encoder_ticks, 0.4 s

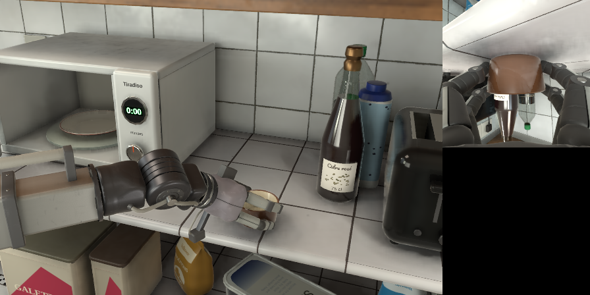R joints -18 76 81 24 -36 -119, 828 313 28, 70 48 -53, -56 83 0, 63, tips 19 -42 146, 18 38 146, -18 41 146, -18 -41 146. Torso joints 640. Camera 678 -406 478, 10 91 -41, 99 -11 1
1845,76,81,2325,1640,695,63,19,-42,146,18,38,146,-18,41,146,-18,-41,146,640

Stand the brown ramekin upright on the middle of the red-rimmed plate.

1844,76,81,2326,1643,694,48,19,-3,134,18,-14,123,-18,-12,125,-18,12,125,667
